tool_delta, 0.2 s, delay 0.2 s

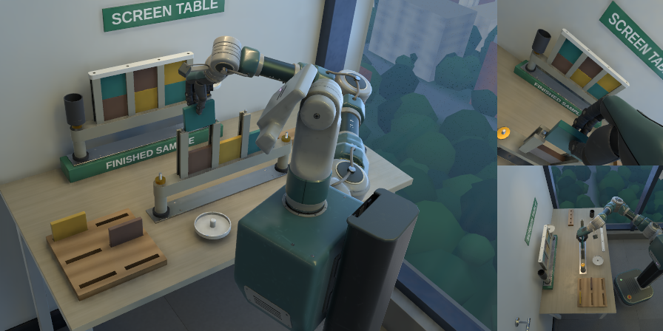R -84 744 1291, -1 100 1, -55 -1 84, 7, tips 16 34 124, 25 56 126, 6 56 125, -10 43 55, -22 42 51. Base. Camera 1073, 4 58 81, 100 -7 0

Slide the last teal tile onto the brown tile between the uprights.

R491499489498515497493t503518493i497489495m499493497r500499500l500500500 B500500500
